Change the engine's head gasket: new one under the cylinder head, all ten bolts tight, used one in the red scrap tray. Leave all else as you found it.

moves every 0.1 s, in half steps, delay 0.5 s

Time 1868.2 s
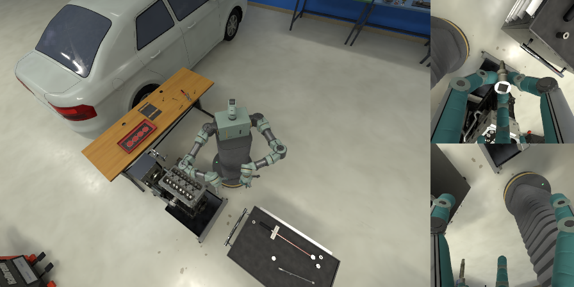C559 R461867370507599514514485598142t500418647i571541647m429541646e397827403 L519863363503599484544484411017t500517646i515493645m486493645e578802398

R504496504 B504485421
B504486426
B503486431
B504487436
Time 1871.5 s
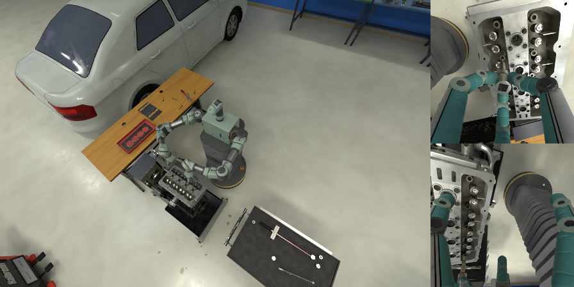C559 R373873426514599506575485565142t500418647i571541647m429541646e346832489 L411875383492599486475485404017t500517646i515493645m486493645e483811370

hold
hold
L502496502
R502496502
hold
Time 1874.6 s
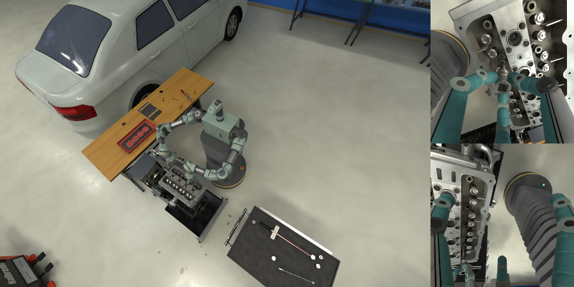C559 R373873426514599506575485565142t500418647i571541647m429541646e346832489 L410882382489598485458482411018t500517646i515493645m486493645e484818370

L502498500496534496500
L502496500496534496500
L502498502497534494500
L504498502495534494500
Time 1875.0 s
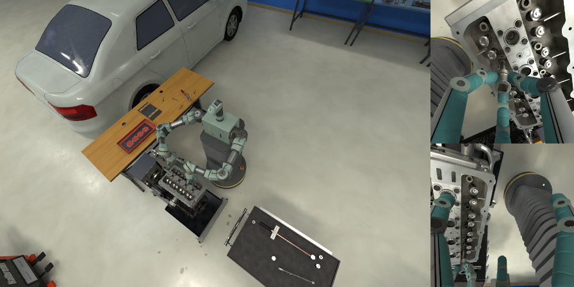C559 R373873426514599506575485565142t500418647i571541647m429541646e346832489 L410883382489598485448482416018t500517646i515493645m486493645e484819370

L504498502495532494500
L504498500496530496500
L504498500498526498500
L504500500498520498500
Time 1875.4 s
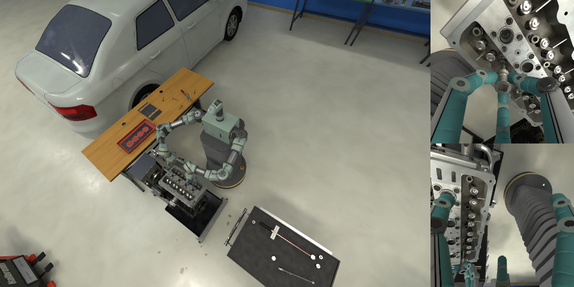C559 R373873426514599506575485565142t500418647i571541647m429541646e346832489 L410883382489598485432482429018t500517646i515492645m485494645e484821370

L504498500500512498500
hold
L502496502500502500500
hold
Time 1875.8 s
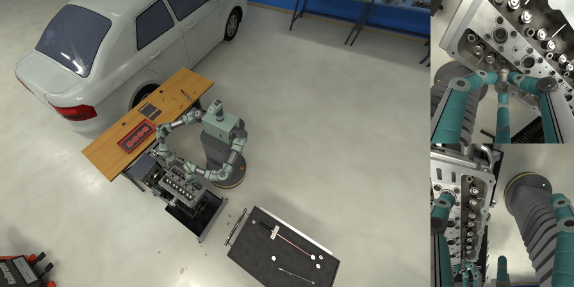C559 R373873426514599506575485565142t500418647i571541647m429541646e346832489 L411883382489598485418483446018t500517646i515492645m485494645e484823370

hold
L504500500500502500500t500483491i487511492m510509494
L504502500t500494497i496504497m504503498
L504502500500504500500t500501500i501500500m499500500
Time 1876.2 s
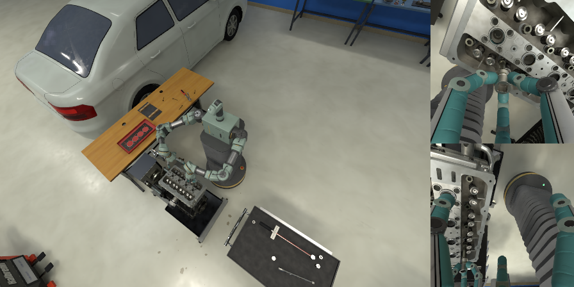C559 R373873426514599506575485565142t500418647i571541647m429541646e346832489 L411884382489598486414483452018t500517646i515492645m485494645e484823370

Lt500502500i502499500m498499500
Lt500503500i503499500m497499500
Lt500504500i504499500m497498500
Lt500510500i509495500m491494500
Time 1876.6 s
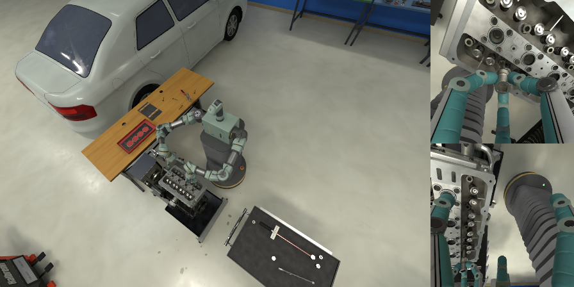C559 R373873426514599506575485565142t500418647i571541647m429541646e346832489 L411884382489598486414483453018t500517646i515492645m485493646e484823370

L502492502i508495501m492494501
L507468505
R510498499 L513444507500496500500
R539502486 L537448490500484502500i501499500m499498500
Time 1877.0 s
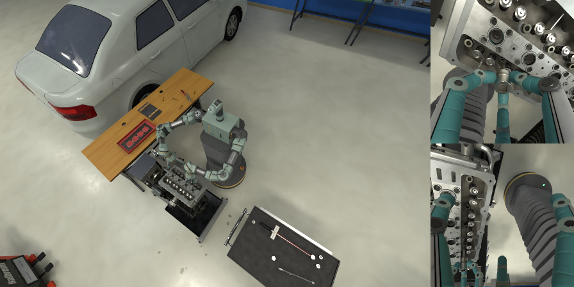C559 R373873426514599506575485565142t500418647i571541647m429541646e346832489 L411884382489598486413483454025t500521646i518491646m482492646e485824369

R575506468 L561468469502470504500m499499500
R602510455 L583490449505460506500
R611512448 L590496442507456507500
R609512450e539518415 L590498442507456507500
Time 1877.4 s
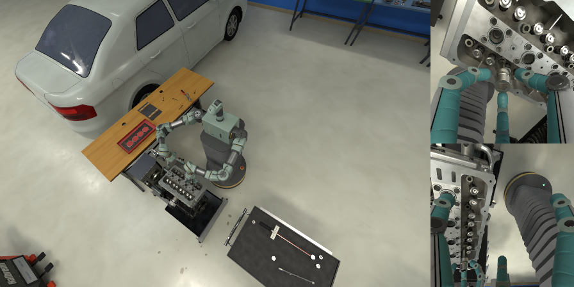C559 R373873426514599506575485565142t500418647i571541647m429541646e346832489 L411882382489598486413483454042t500530646i525486646m475486647e485823369

R608512453e545520415 L587498445505456506500
R608512455e551522414 L585498447505456506500
R608512455 L585496447505456506500
R608512455 L587496447505456506500
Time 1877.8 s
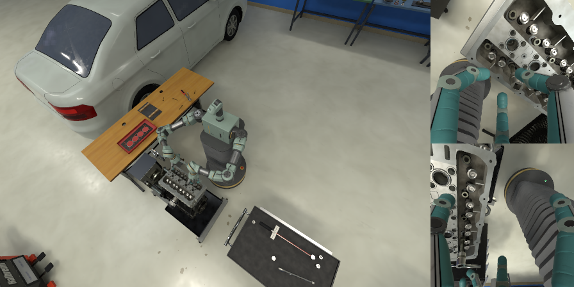C559 R387875420514599506575485564142t500418647i571541647m429541646e350833478 L423877376489598485425482437044t500530646i526486646m474485647e497817364

R604514455 L587496445505456506500
R584516459 L587498445505456506500
R559518470 L579498448507458505500
R543514489 L555498466504472504500
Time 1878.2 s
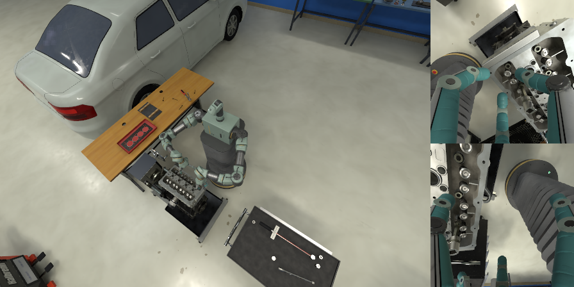C559 R403877412514599506575485565142t500418647i571541647m429541646e356835467 L436877367489598485442482420044t500530646i526485646m474485647e509816362

R537508504 L527496485502486500500
R532500495
R521496474e531506471
R520492456e538504464
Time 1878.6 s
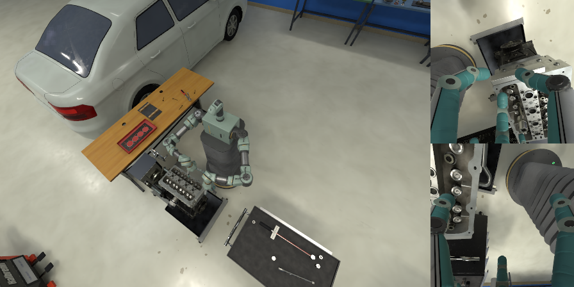C559 R420880404514599506575485565142t500418647i571541647m429541646e366836454 L451877357489598486466483408044t500530646i526485646m474485647e525816360

R521492450
R523492449
R516492444t500494498
R492490447t500492497
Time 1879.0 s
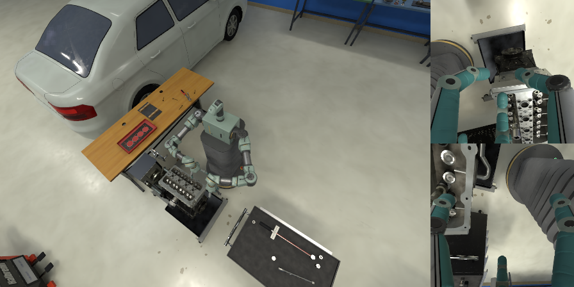C559 R426882401514599506575485564142t500418647i571541647m429541646e371838448 L456877354490598486475484405044t500530646i526485646m474485647e532816361

R474488459t500497498
R465490492t500500499
R473496527t500501500
R479502552
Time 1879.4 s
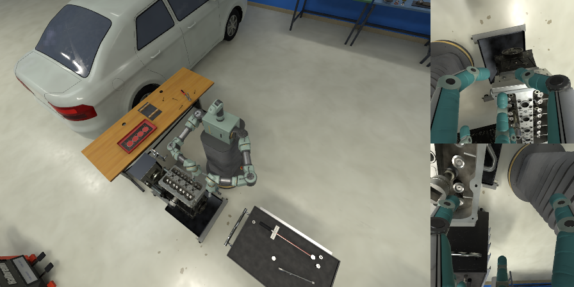C559 R430881392514599506575485564142t500420648i571541647m429541646e378837442 L456877353490598486475484405044t500530646i526485646m474485647e532816361

R480504558
R478504557
R482506558t500505502e468514536
R504506558t500507503e479516526
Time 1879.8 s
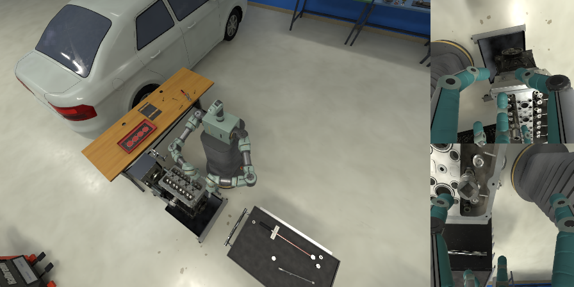C559 R426880388514599506575485565142t500418646i571541647m429541646e378836442 L456877353490599486475484405044t500530646i526485646m474485647e532816361

R525506550t500506503
R534502515t500501501
R528498479t500499500
R521494454
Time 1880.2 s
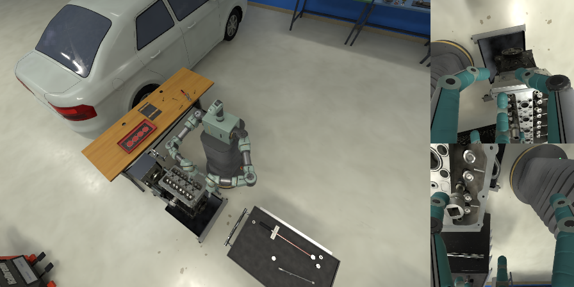C559 R422881396514599505575486565142t500413644i571541647m429541646e372837446 L456877353490598486475484405044t500530646i526485646m474485647e532816361

R521492450
R521492450
R516490446t500495498
R494488446t500494497
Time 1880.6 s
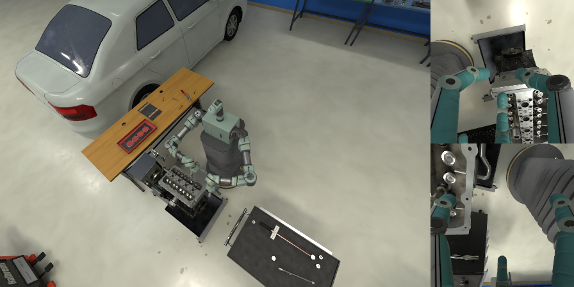C559 R426882403514599505575486565142t500419647i571541647m429541646e370839450 L456877354490598486475484405044t500530646i526485646m474485647e532816361

R473488457
R465492492t500499500
R471498529t500501501e476512521
R479502552
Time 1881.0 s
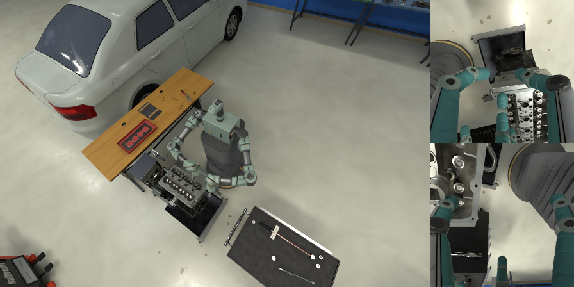C559 R430881394514599506575485564142t500422648i571541647m429541646e376838443 L456877354490598486475484405044t500530646i526485646m474485647e532816361

R482504556
R478502555t500501500
R482504558t500506502
R504506560t500509503
